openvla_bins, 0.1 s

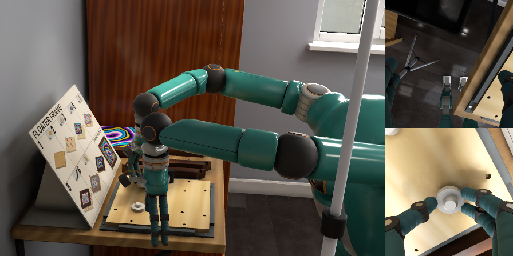R -142 154 1477, -5 92 38, -81 -26 53, 30, tips 0 -24 145, 12 23 146, -12 23 147. L -90 220 1167, -5 93 35, -25 -35 90, 126, tips 0 75 145, 12 -74 147, -12 -74 147. Base. Camera 736, 5 -93 -36

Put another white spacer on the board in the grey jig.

128 130 129 128 128 128 30 128 128 128 128 128 128 128 128 128 128 128 128 128 128 128 255 128 128 128 128 128 128 128 128 128 128 128 128
